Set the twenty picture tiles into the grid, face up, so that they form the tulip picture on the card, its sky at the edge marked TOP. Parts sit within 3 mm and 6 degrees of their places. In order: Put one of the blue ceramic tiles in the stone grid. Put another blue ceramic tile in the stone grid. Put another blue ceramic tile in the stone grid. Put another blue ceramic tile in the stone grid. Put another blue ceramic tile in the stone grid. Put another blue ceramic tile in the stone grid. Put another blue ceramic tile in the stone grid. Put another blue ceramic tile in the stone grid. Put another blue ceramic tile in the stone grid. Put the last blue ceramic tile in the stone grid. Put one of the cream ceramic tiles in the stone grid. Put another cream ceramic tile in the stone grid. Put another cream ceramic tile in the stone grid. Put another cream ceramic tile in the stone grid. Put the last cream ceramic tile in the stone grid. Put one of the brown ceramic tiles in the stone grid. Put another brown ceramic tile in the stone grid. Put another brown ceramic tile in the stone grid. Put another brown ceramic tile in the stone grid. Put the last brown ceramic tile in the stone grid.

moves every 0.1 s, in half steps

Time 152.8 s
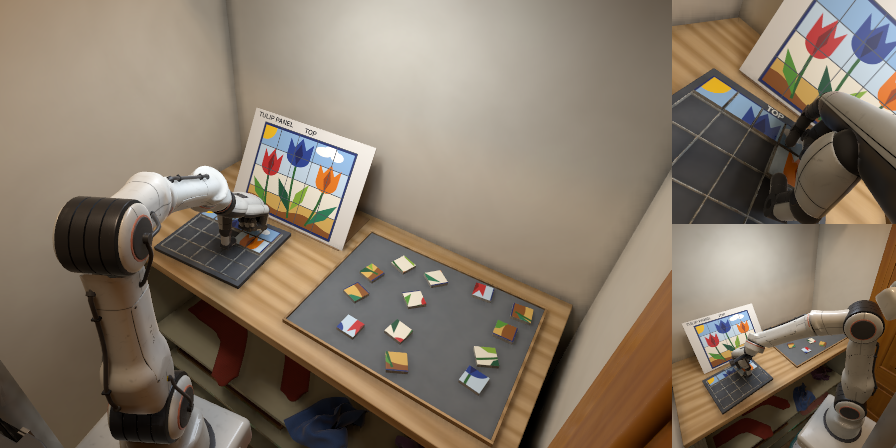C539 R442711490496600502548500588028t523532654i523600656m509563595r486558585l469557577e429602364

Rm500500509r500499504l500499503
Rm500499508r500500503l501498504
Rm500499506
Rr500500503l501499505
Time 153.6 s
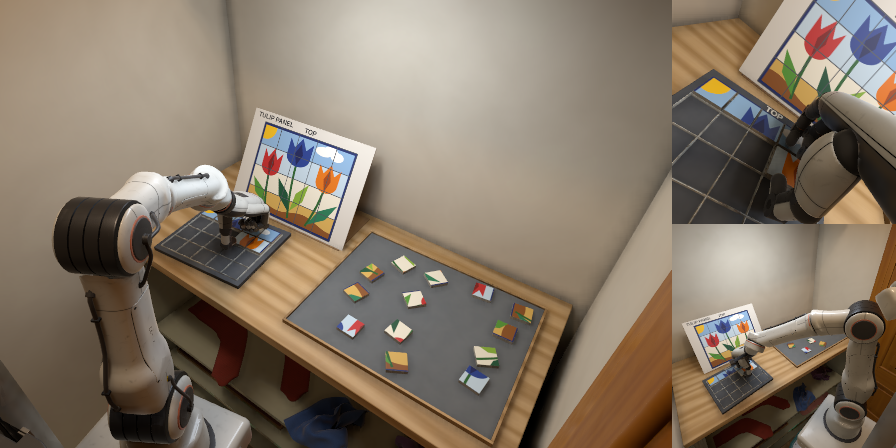C539 R442710490496600502548500588029t523531656i523602658m509562605r486558592l470555584e429602364

R512476492500504500500t500499501
R524474481500510500500
R542482468502514501500
R558492455499520502500
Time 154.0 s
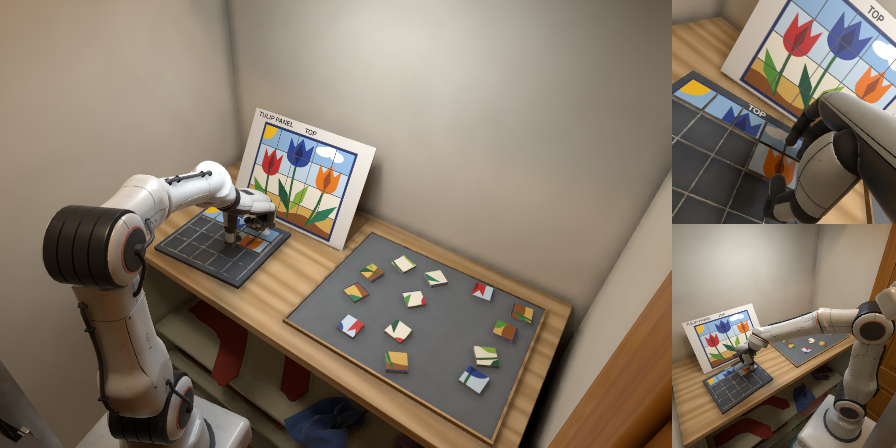C539 R449705485496600503555500584031t523530657i523602658m509562605r486557594l470555584e428601358

R573500443499528502500
R582502438500532500500
R589502433500532500500
R589502431500532500500
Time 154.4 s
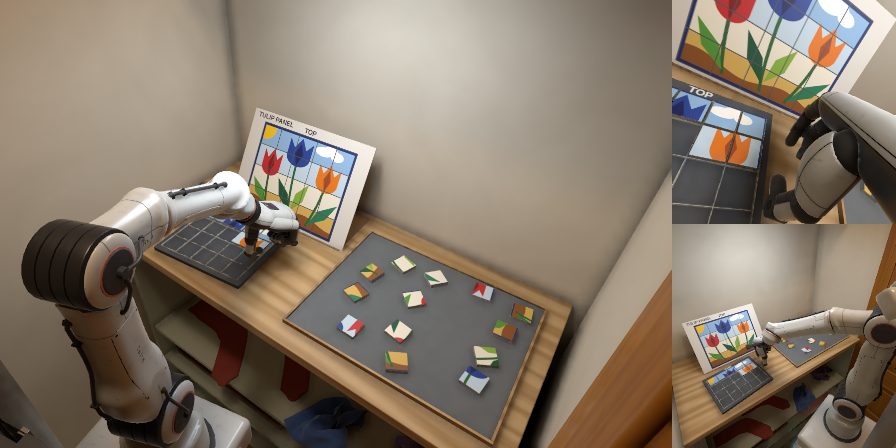C539 R467704472495600505573500569031t523530657i523602658m509562605r486557594l470555584e427601350

R589502431498534499500
R590502432498534499500
R590502432498534499500
R590504432500534497500
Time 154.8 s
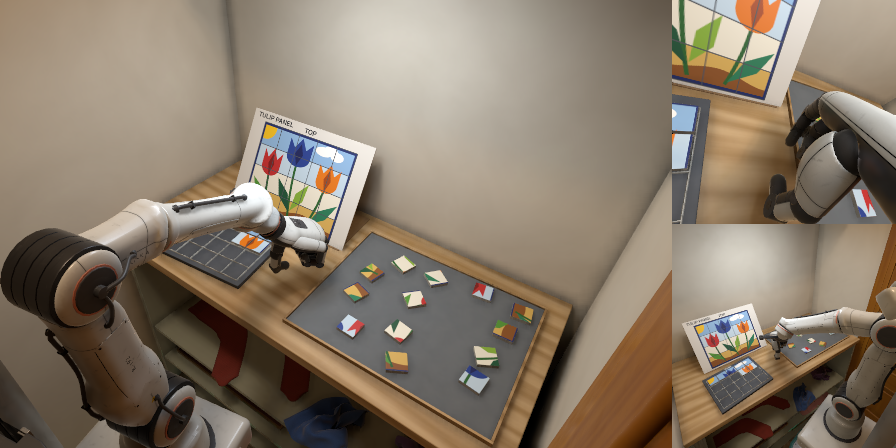C539 R484704459495600507586501551031t523530657i523602658m509562605r486557594l470555584e424602345

R587502432500532497500
R589502431498534499500
R589502431498534499500
R590502432498534496500
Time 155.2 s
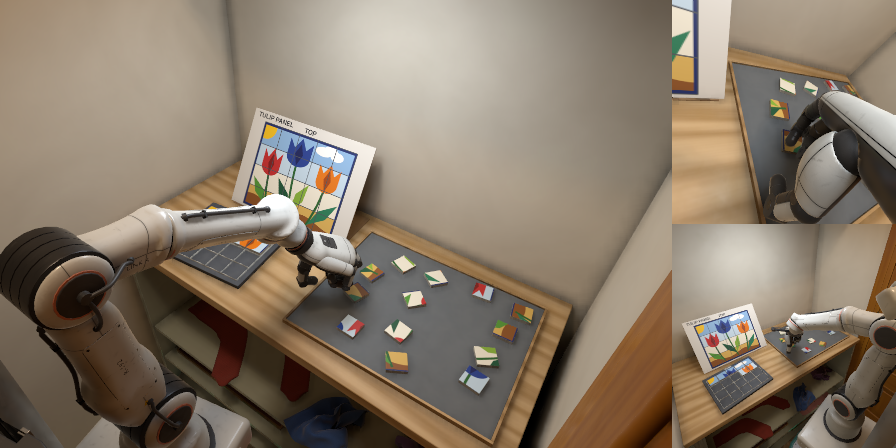C539 R506704442496600509597501525031t523530657i523602658m509562605r486557594l470555584e422602345

R590502432498534496500
R590502432500534497500
R589502431500534497500
R589502431497534497500
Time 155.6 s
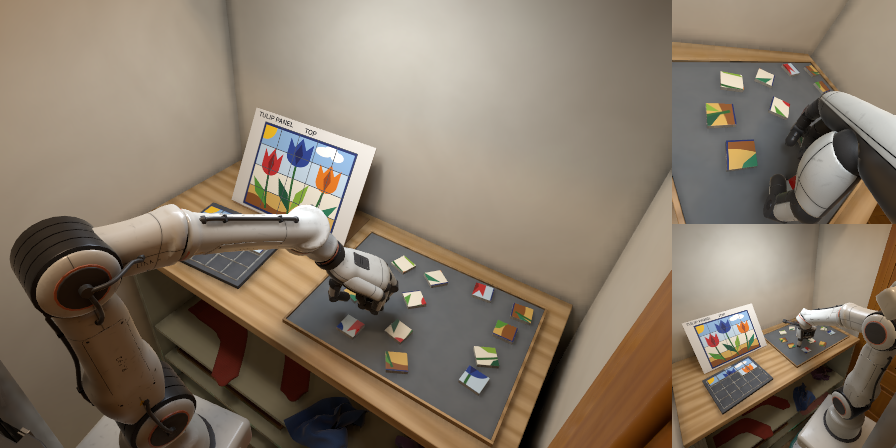C539 R526704428499599510600501500031t523530657i523602658m509562605r486557594l470555584e423601349

R589502433497534497500
R588502435500534497500
R587502432500532497500
R589502431498534496500
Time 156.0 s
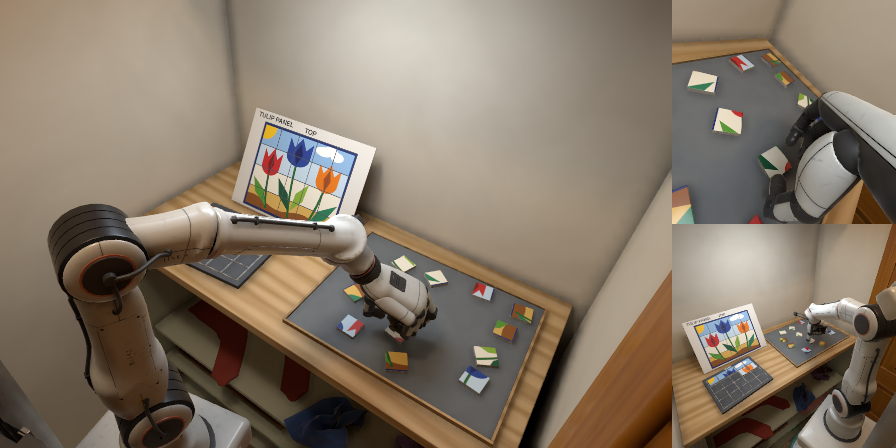C539 R545704413501599511597502476031t523530657i523602658m509562605r486557594l470555584e430601355

R589502433498534496500
R589502433498534496500
R590502432498534496500
R586504434500532497500
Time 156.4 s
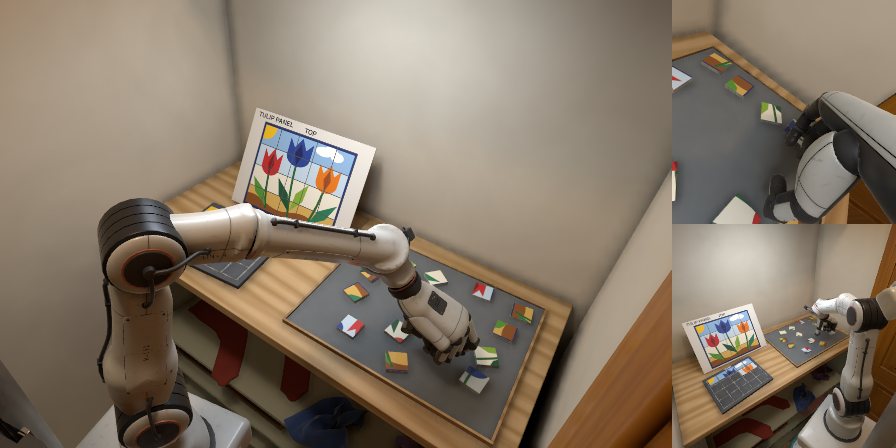C539 R562704400504599511589502455031t523530657i523602658m509562605r486557594l470555584e442602361

R581504437500530497500
R576504443498530496500
R561510454498524496500
R545516467497516497500
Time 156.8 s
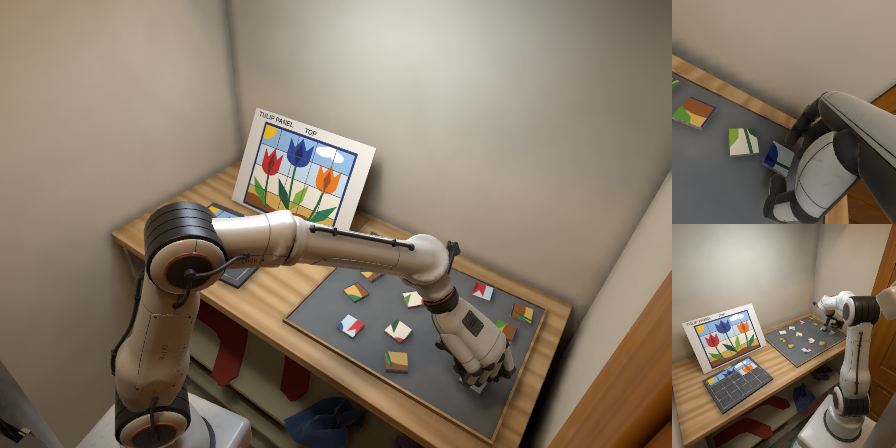C539 R578705388506599510578502437031t523530657i523602658m509562605r486557594l470555584e454606364

R528516479497510497500
R516514490500506497500
R507508495
R501504498498502499500
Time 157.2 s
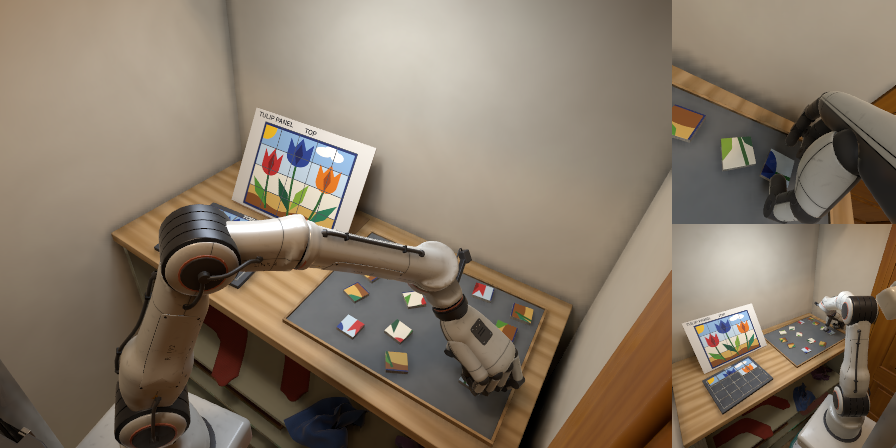C539 R583708385508599510575501434031t523530657i523602658m509562605r486557594l470555584e458607365

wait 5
R499502502
hold
hold
hold
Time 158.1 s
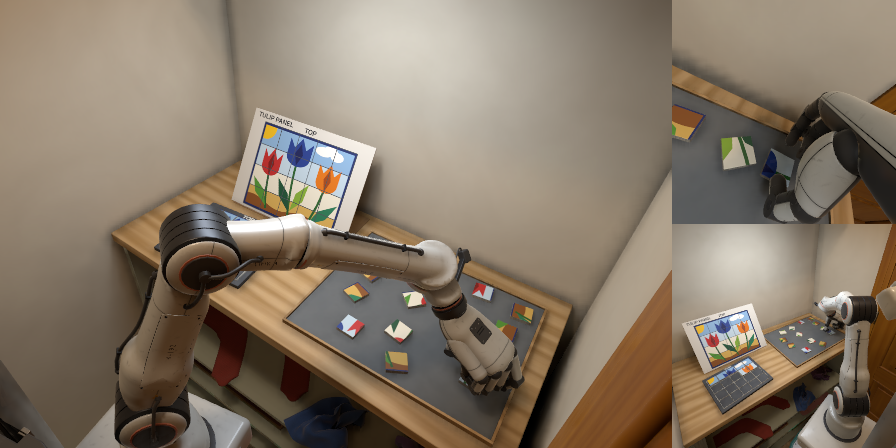C539 R583708385508599509574500433031t523530657i523602658m509562605r486557594l470555584e459607365

R502512501500498500500
R506524502500496500500
R504528501
R501522498
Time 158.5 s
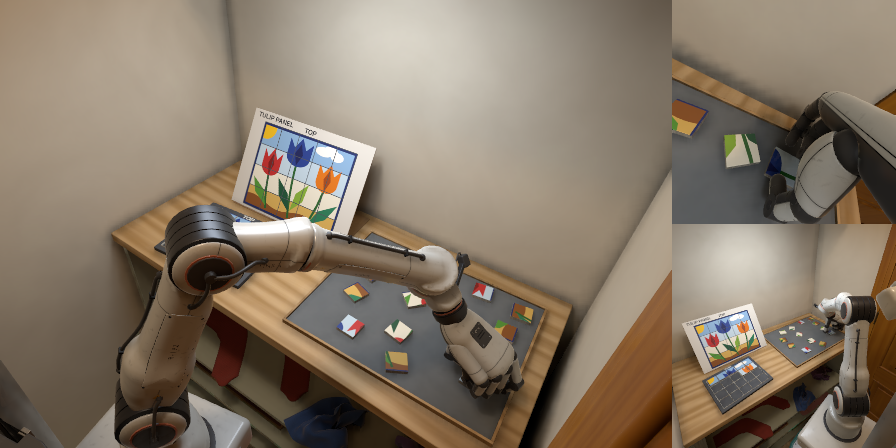C539 R584712385507599509576500434031t523530657i523602658m509562605r486557594l470555584e460608366

R500514500
R500510500
hold
hold
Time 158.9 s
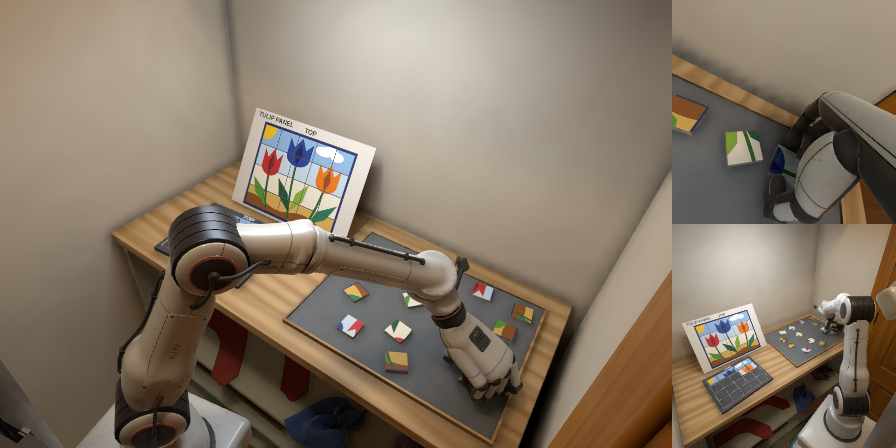C539 R584714385508599509575500434031t523530657i523602658m509562605r486557594l470555584e461608366

hold
Rt501505498i501495498
hold
hold
Rt499497501i501495500
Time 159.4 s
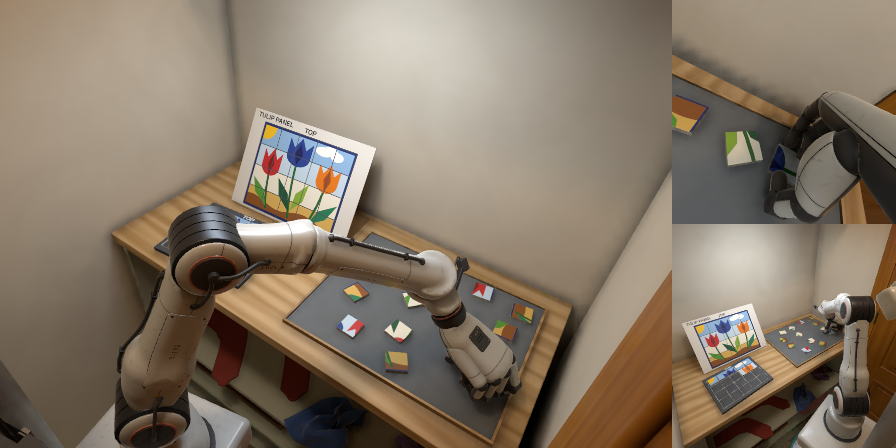C539 R584714385508599509575500434024t524535655i524598657m509562605r486557594l470555584e461608366

Ri501495500
Rt499498501i500499499
Rt500502500i500499499m500500499r500500499l500501499
Rt500504499m500500496r500500496l501501497
R498498499t501506498i501495499m500500495l501501496
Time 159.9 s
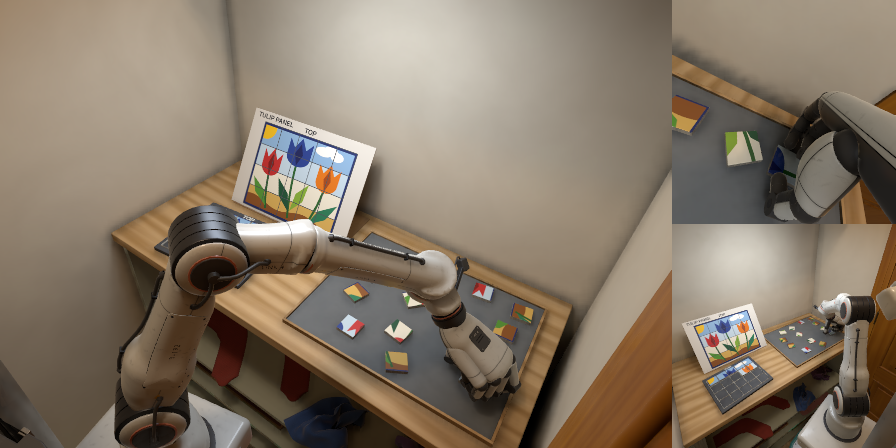C539 R584714385508599509575500434025t523532656i524595656m509562603r486557592l470556583e461608366

R498490499t501506498m500500495r500500496
R493480505t501507497i501494498m500500496r500500496l500501497
R483472514i501493498m500500496r500500496l500501497
R467470524500498500500i501492497m500500496r500501496l500501497
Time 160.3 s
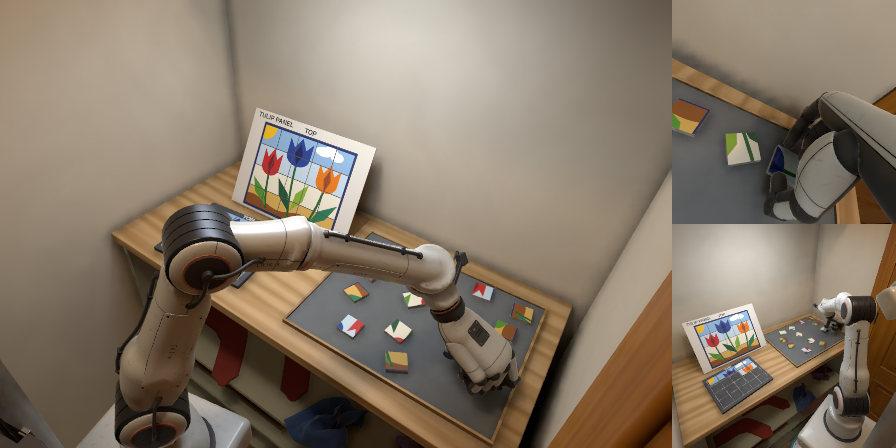C539 R582710387508599509575500434024t524533655i524595657m509562597r486557587l470557578e459607365

R449472536t500508498m500500496r500501496l500501497
R435480547500498500500m500500496r499501496l500501497
R422488560500496500500m500500496r499501496l500501497
R414496566500496503500
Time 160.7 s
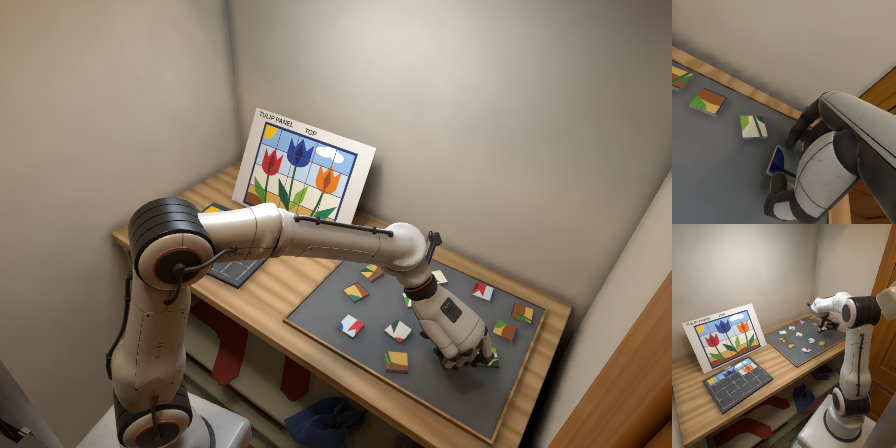C539 R568705397509599509577499436024t523533655i524595657m509562592r486559582l469558575e448604364

R410500568500496503500m500501497r500502498l500501498
R411504567500496503500
R410504568500496503500
R410504568502496504500
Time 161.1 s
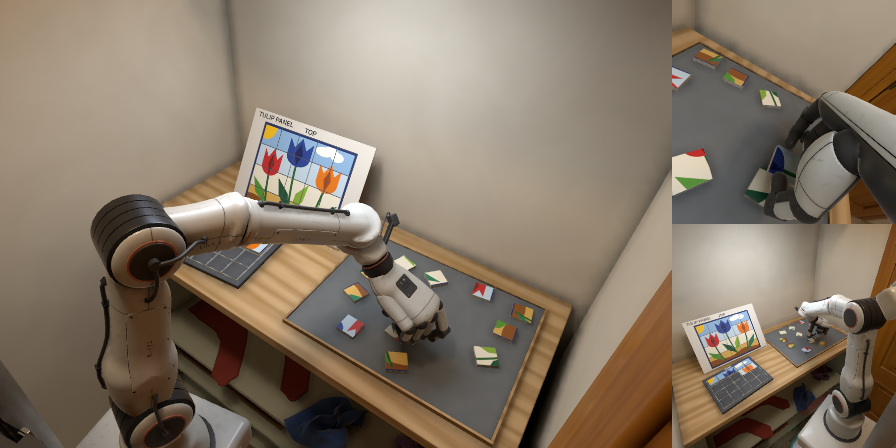C539 R549704411509599509578498438025t523533655i524595657m509563589r486560580l469559573e439602363

R411502567502494504500m500501500r500501499
R412502565
R411504567502496504500
R412504565502496504500
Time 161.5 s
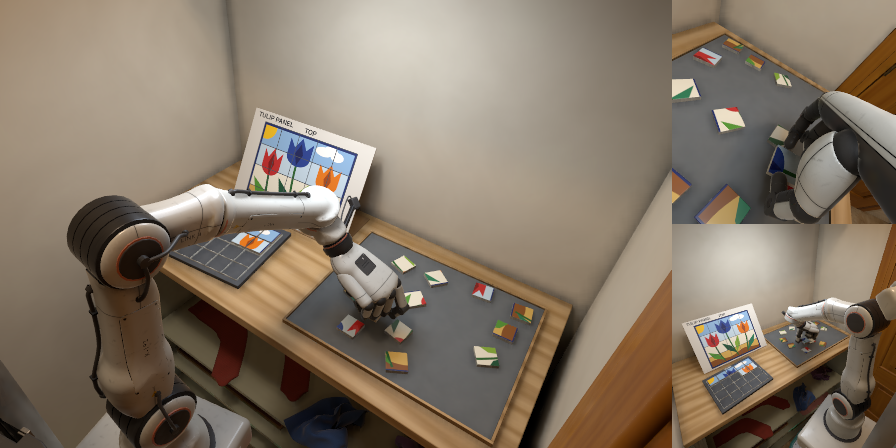C539 R529704426509599509580498440025t523533655i524595657m509564589r486561580l469559572e434602361

R411502567502494504500
R410502568
R410504568502496504500
R410504568502496504500
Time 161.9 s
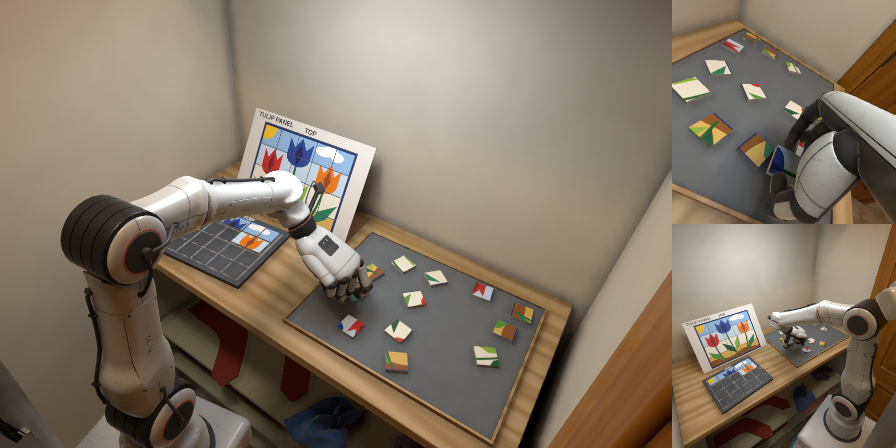C539 R510704440509599510582499442025t523533655i524595657m509564589r486561580l469559572e432602363

R413502568500494503500
R414504566
R412504565501496506500
R411504567502496504500
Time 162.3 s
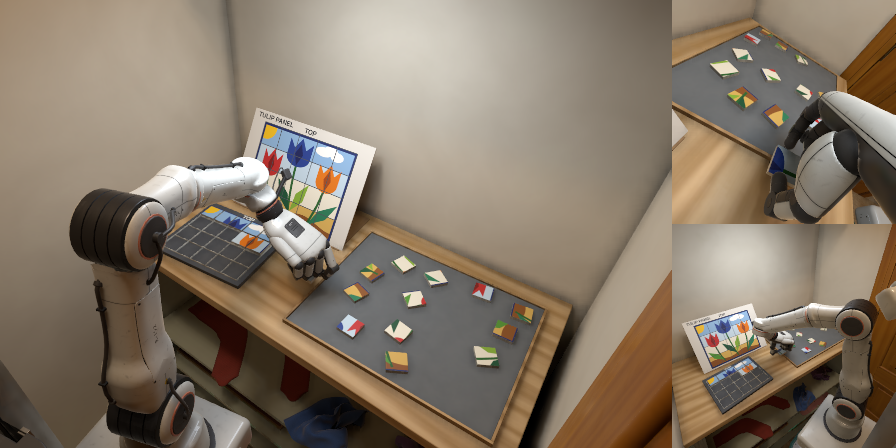C539 R490704454508599509583498444025t523533655i524595657m509564589r486561580l469559572e432603369

R411502569502494504500
R413502568
R412502565502496504500
R411504567502494504500
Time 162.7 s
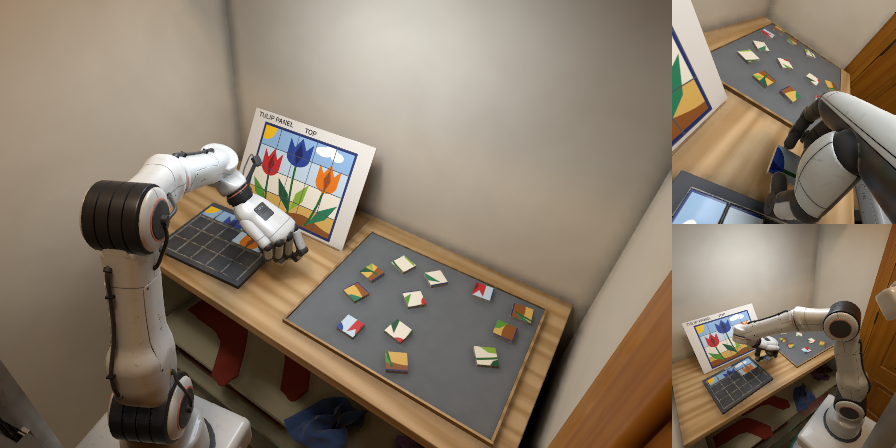C539 R471704469508599510585499447025t523533655i524595657m509564589r486561580l469559572e430605379

R411504567
R413502568500496503500
R411502569500494503500
R415504565
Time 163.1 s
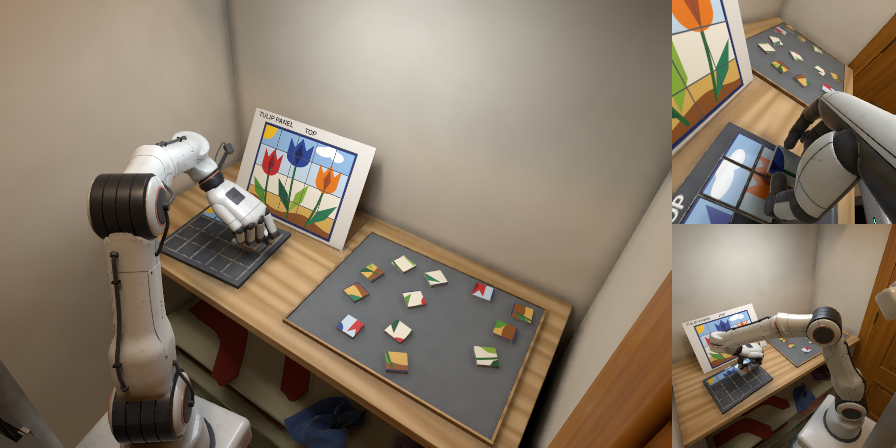C539 R454704482507599510586499449025t523533655i524595657m509564589r486561580l469559572e425610392

R420504559503496503500
R432506550503496503500
R447512539
R464516528
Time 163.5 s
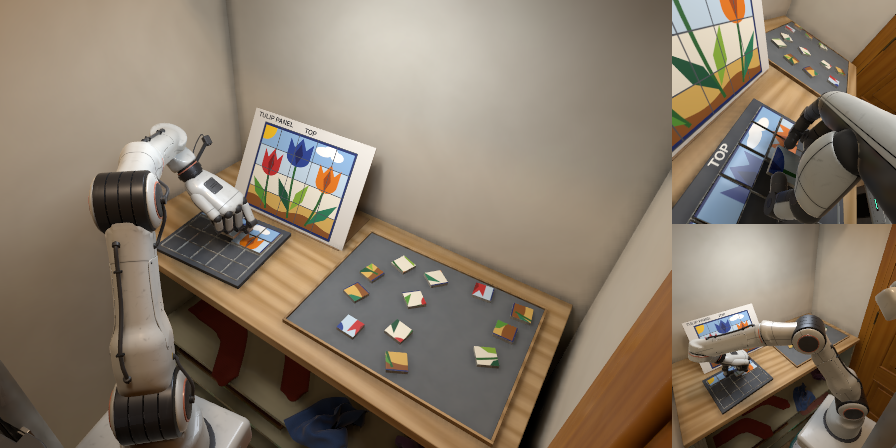C539 R436705494507599510587499451025t523533655i524595657m509564589r486561580l469559572e419615401

R480516517502498501500
R491510508
hold
R500502500t500507498i501491496
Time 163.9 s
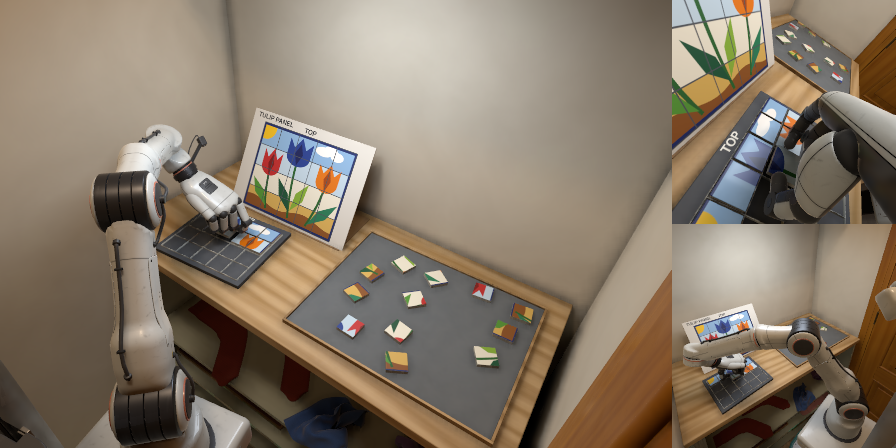C539 R433707497507599510587499452025t523533655i524595657m509564589r486561580l469559572e418617404

hold
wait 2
R501500498
hold
R501500498
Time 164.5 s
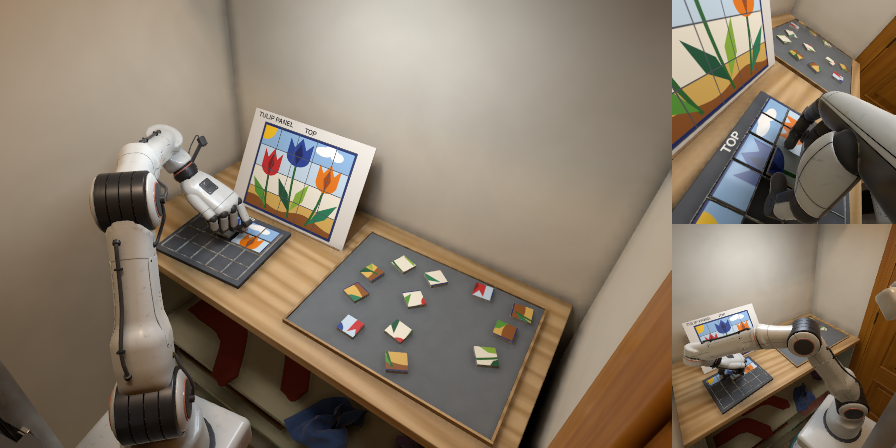C539 R433707497506599511588500452026t523532656i524594656m509564589r486561580l469559572e418617404

R501500498
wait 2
R504506498499500502500
R507512498
R505514497
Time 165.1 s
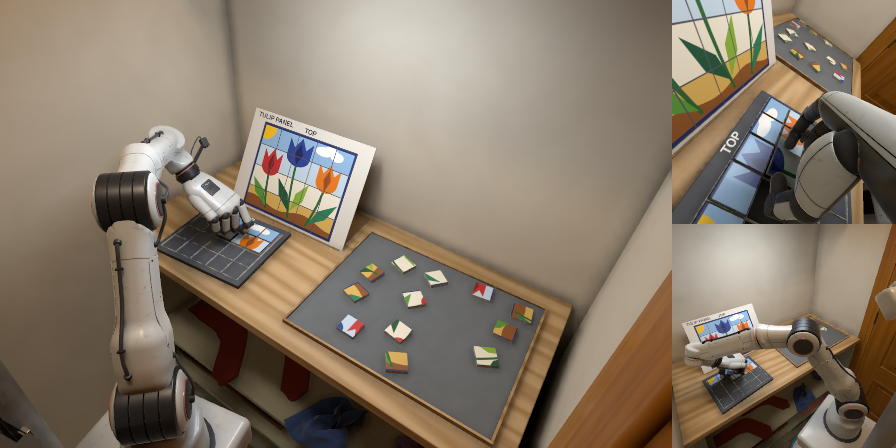C539 R434709497506599510588500452026t523532656i524594656m509564589r486561580l469559572e418617404

R501512498
R500508497
R501506498
R501504498
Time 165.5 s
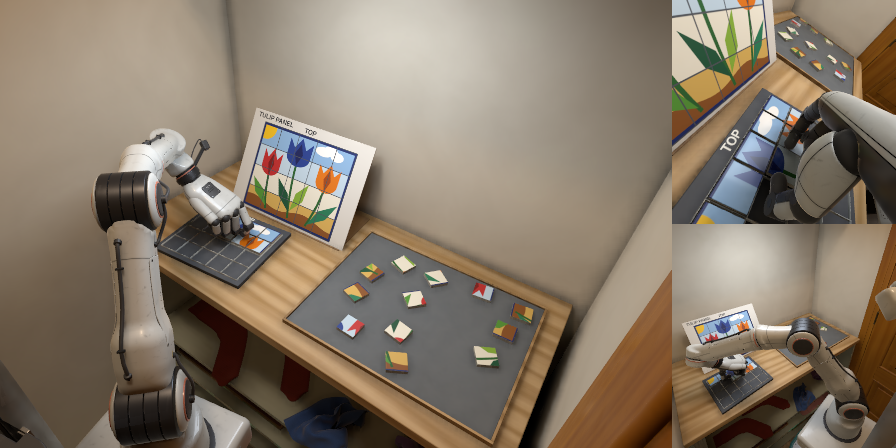C539 R434710496506599510588500452026t523532656i524594656m509564589r486561580l469559572e418617404

hold
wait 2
R498500499
hold
hold
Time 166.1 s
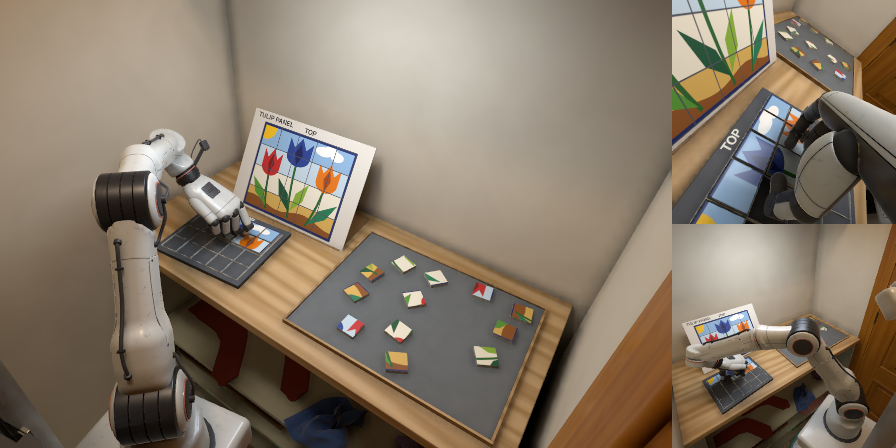C539 R434711496506599510588500452026t523532656i524594656m509564589r486561580l469559572e418617404

hold
Rt500504499i501496498
Rt500499500i500499500
Ri500501500
Rt500498500i500502500
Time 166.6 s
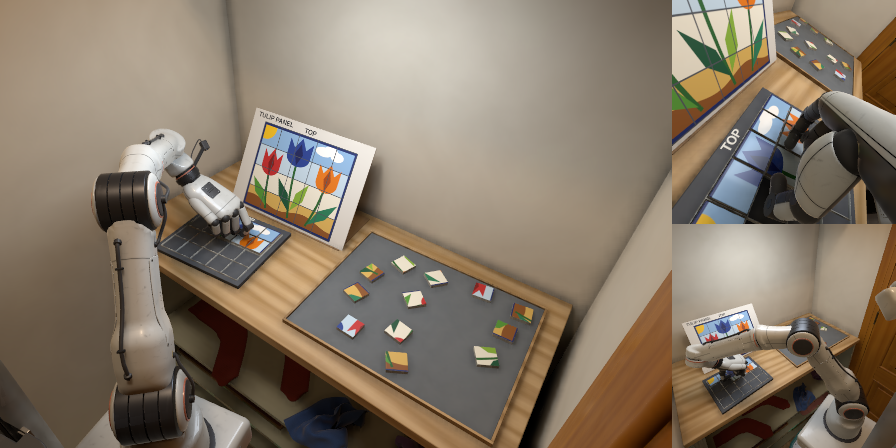C539 R434711496506599510588500452027t523532656i524595656m509564589r486561580l469559572e418617404

Rt500497500i500505500m500499502r500499501l500499501
Rt500500499i499504500m500499508r500500505l501497504
Rt500502499m500499508r500498505l500498504
Rt500503499m500500509r500498509l501498507
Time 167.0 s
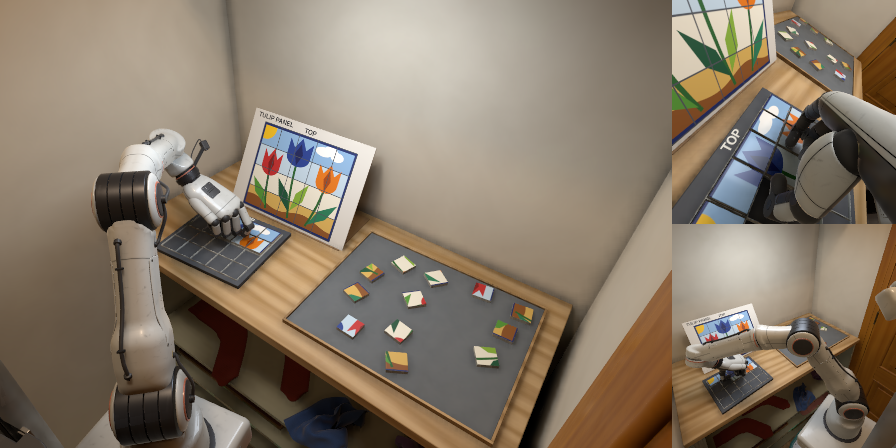C539 R434711496506599510588500452029t523531655i523599656m509563596r486560584l469557576e418617404

Rm500500508r500498507
Rm500499507r500499507l501500504
Rr500500503l501500502
Rt500501500r500500503l500500502
Rl500500502
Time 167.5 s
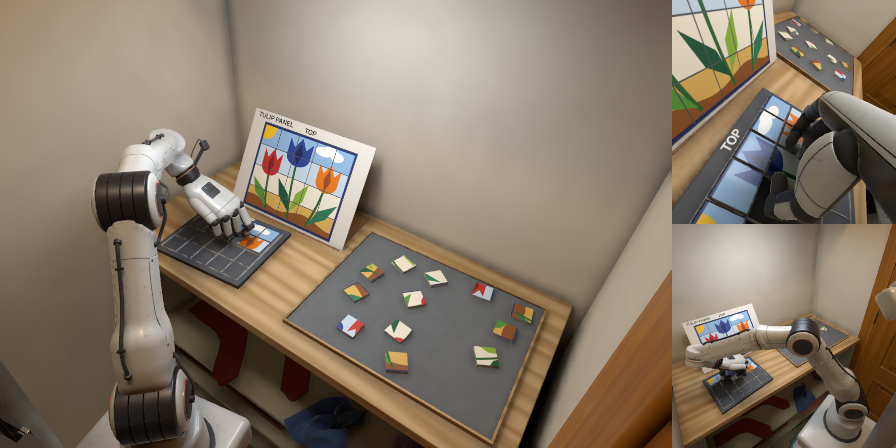C539 R434711496506599510588500452026t523533655i523599656m509562605r486558593l469556583e418617404

R500496500t500498502i500503502r500499501l500500502
R500488500i499503502
R506480492l501499501
R517474483
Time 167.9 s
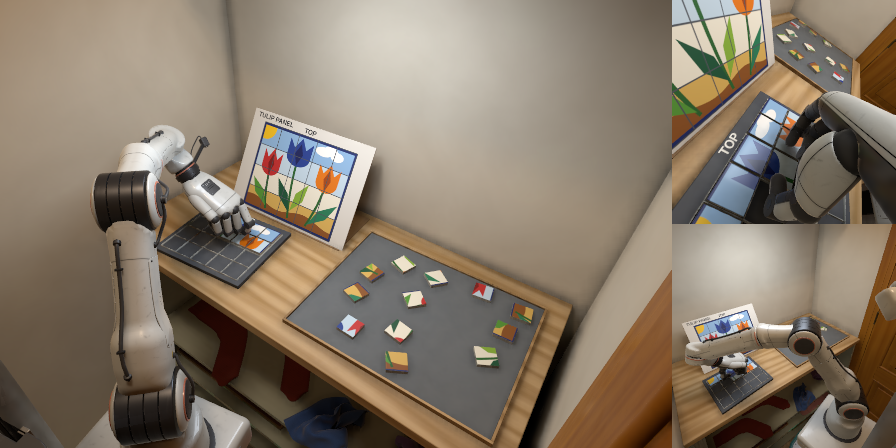C539 R435707495506599510588500452030t523531656i523602658m509562605r486557594l470555584e419617403

R530478470
R546488457500502500500
R561496442500504500500
R573498431500506500500
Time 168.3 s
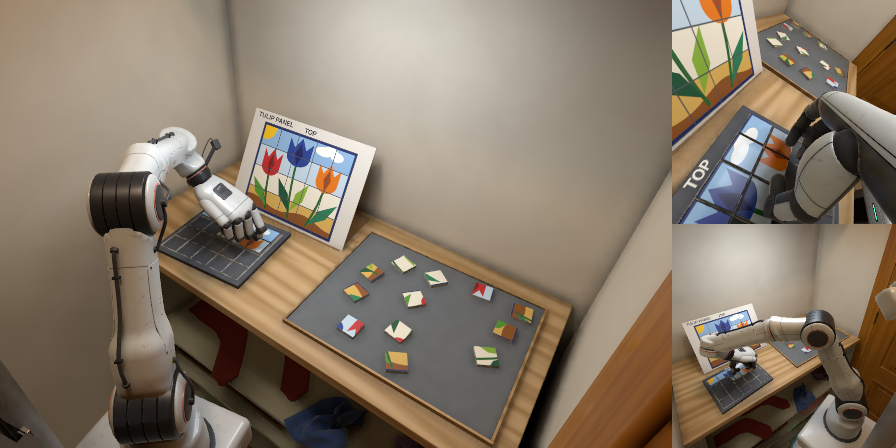C539 R446704485505599511587501450030t523531656i523602658m509562605r486557594l470555584e423611394

R578500427
R581500424498504499500
R581500421497506497500
R579500423497506497500
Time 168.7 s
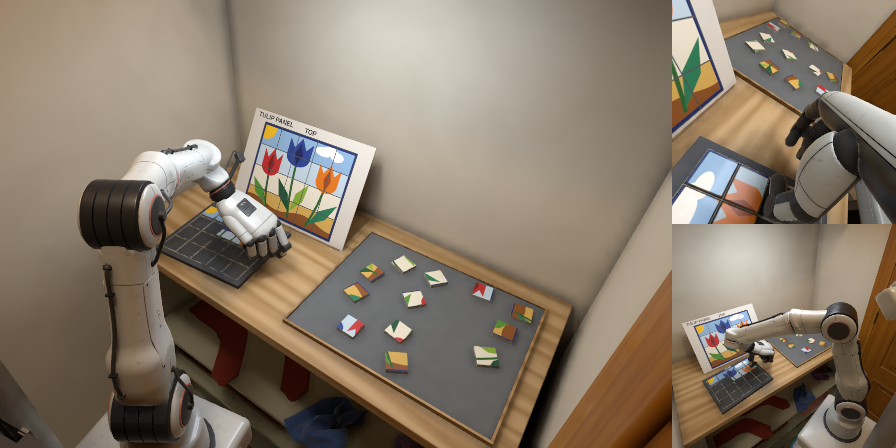C539 R464704469505599510585501448030t523531656i523602658m509562605r486557594l470555584e428605380

R581502424498506499500
R581502424
R582500423498504496500
R581500424498506496500
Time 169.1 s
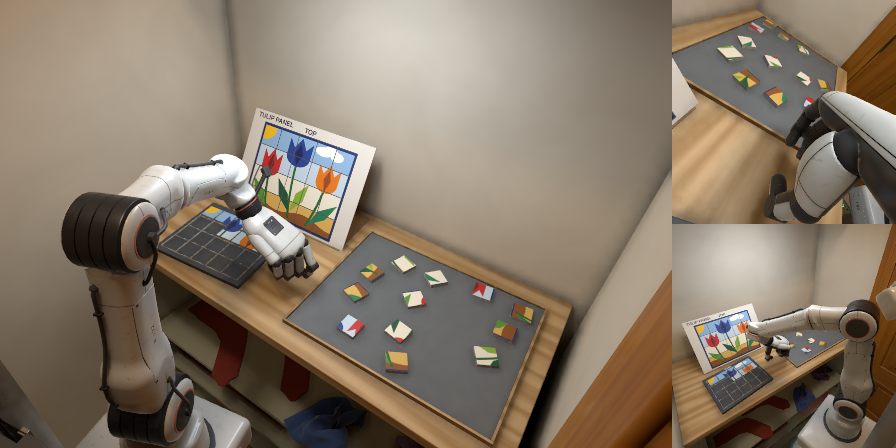C539 R481704452505599511584501445030t523531656i523602658m509562605r486557594l470555584e430602366

R581502424
R582502423497506497500
R581500424498506496500
R581500424498506496500
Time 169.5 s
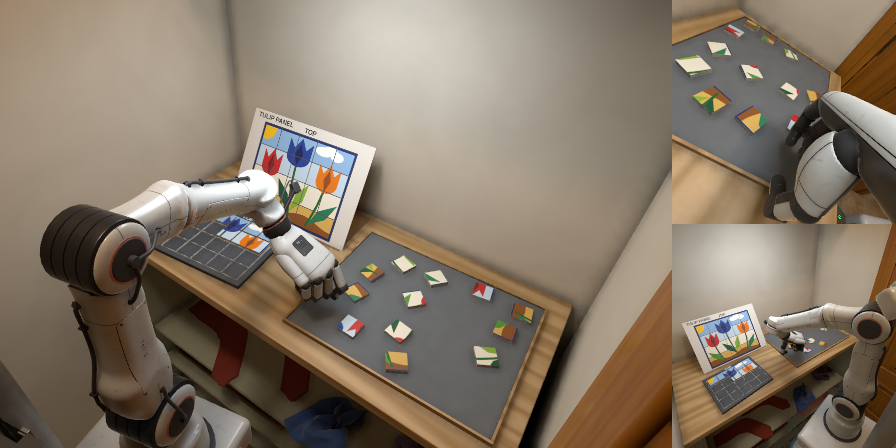C539 R499704436506599511582501443030t523531656i523602658m509562605r486557594l470555584e429601357

R578502424500506497500
R573502431
R561506442498504496500
R548512454
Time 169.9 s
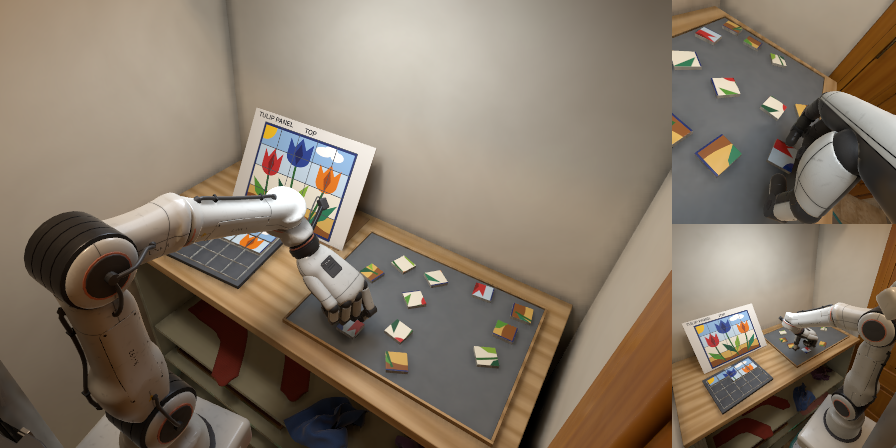C539 R513705423506599511580502441030t523531656i523602658m509562605r486557594l470555584e427601352

R534514468
R520514483497502497500
R511510493
R504506498
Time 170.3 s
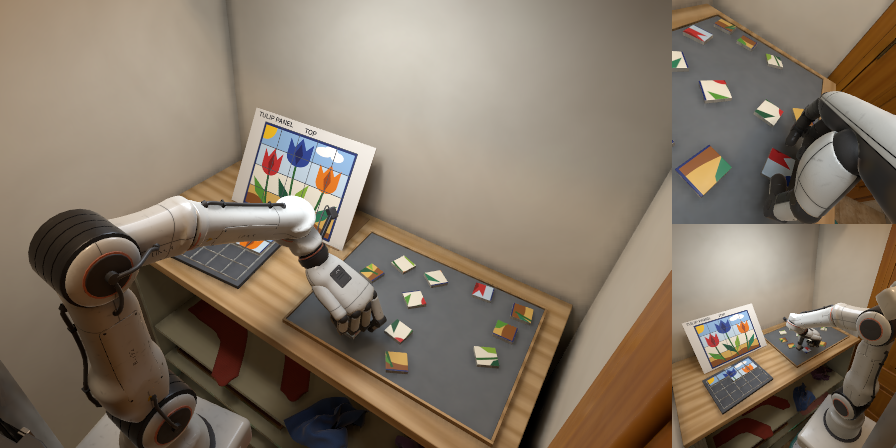C539 R518708418506599510580501440030t523531656i523602658m509562605r486557594l470555584e427601353

hold
hold
hold
R503512503500502500500
